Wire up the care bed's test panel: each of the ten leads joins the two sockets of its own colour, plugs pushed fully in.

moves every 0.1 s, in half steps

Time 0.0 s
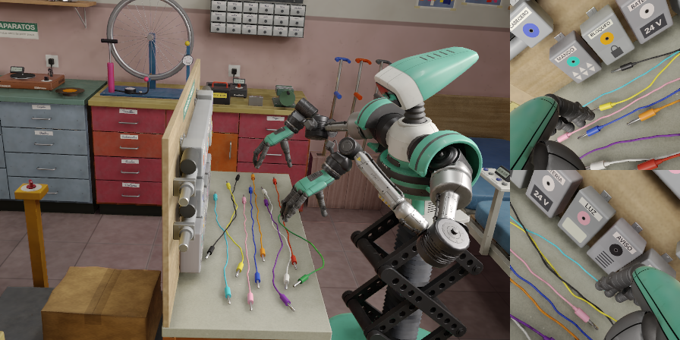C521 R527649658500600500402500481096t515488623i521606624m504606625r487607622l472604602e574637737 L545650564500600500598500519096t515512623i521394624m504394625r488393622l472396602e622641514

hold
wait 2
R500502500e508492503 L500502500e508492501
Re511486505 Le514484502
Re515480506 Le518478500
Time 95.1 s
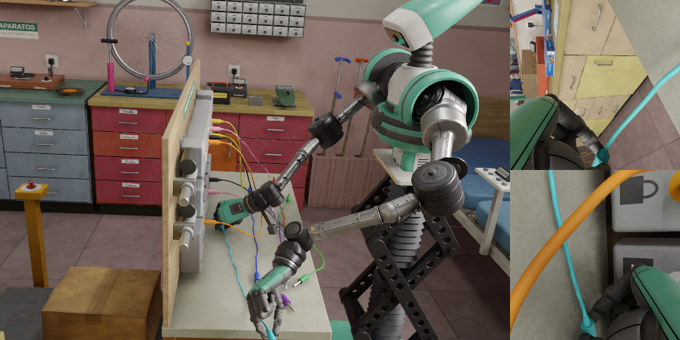C521 R486687609472573562409500459003t515534625i516560626m507544574r490540565l479539559e568615652 L519678474520573435596499529003t515466624i516440626m507456565r490457558l478458552e606599499

Ri502490496
Rt501507498i501494498m500500497r500500497l501500497
Rt501506498m500500497r500500497l500500498 L500498500
R500496500t501507498m500500497l500500498 L500492502
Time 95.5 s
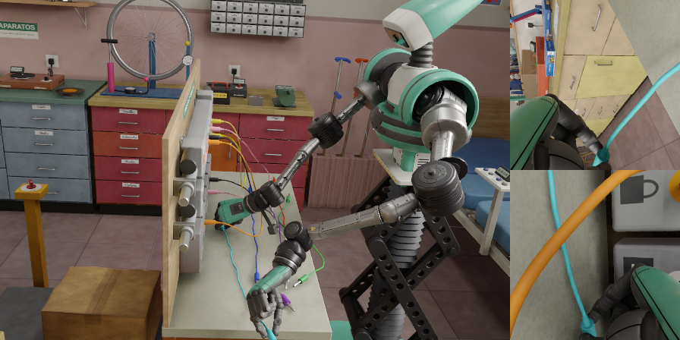C521 R486687610472573562409500459003t515534624i516560625m507544570r490540561l479540555e568615652 L519677474520573435596499529003t516466624i516440626m507456565r490457558l478458552e606599499

R502490500m500500497r500501497l500500498 L500486502
R510474500m500500497l500501498 L502474502
R520458497m500500497 L502466504
R532444485500494498500e485496542 L504458512498508498500
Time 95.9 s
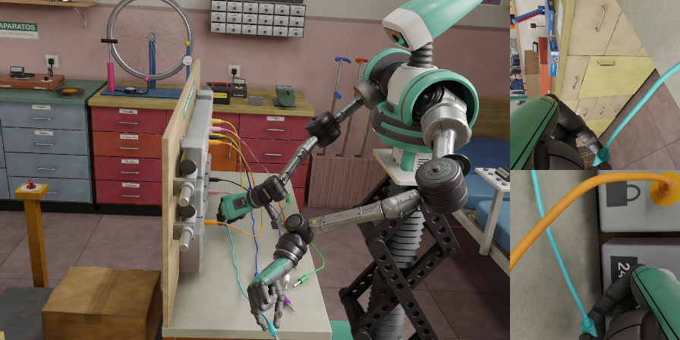C521 R489681609472573562409500459003t515534624i516560625m507544566r490541559l478541553e567616657 L519672475520573435596499529003t516466624i516440626m507456565r490457558l478458552e607597498

R545440471502486496500t502509497i501492498m500501498r500501498l500501499e479484535 L505458520496518494500
R553440458504478492500t502511497i501490497m500501498l500501498e479480525 L509462526494526492500
R558442448506474492500t502512496i501489496m500501498e486484514 L509468530494532490500
R556442446506474492500t502514496i502487496r499501499e488488506 L509474534494534488500
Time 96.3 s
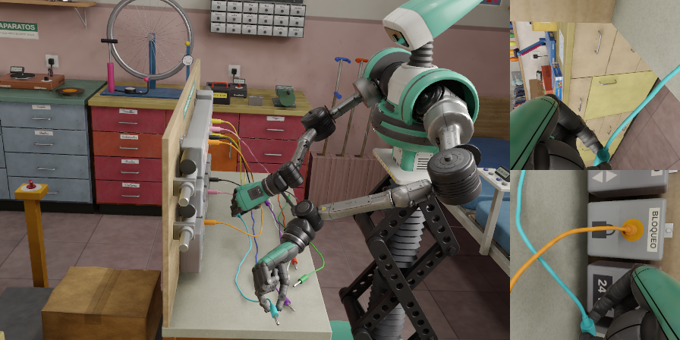C521 R499668599465573559417505445003t515535624i516559625m507545564r490542557l478542551e563613663 L520664480511569429599494509003t516466624i516440626m507456565r490457558l478458552e611590494

R551440449506474492500t502515495i502486495 L509474538494534488500
R543440459504474492500t502516495m500500499 L511478544494536488500t500493498r500500499
R535436467504474494500i502485495r500501499 L511480550494536488500t500492497i502508497
R529434477504476494500 L508484560494534488500i501507498
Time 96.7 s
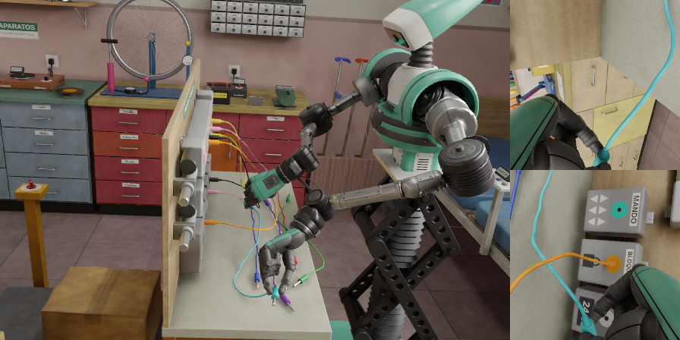C521 R508656591458573554429511431002t515535624i516560625m507545563r490543556l478542551e561610665 L522660490497565424598486484003t515466624i516440626m507456565r490457557l478458552e615584492

R523432483504476494500t501511497i501490497 L508488566494534488500
R514430490502476496500t501509497i501491497 L510492570492536488500t500493498
R508428496502478498500t501507498i501494498e481468523 L510494574492536490500
R504426502502478498500i501493498m500500501e481466523 L510496580494534490500
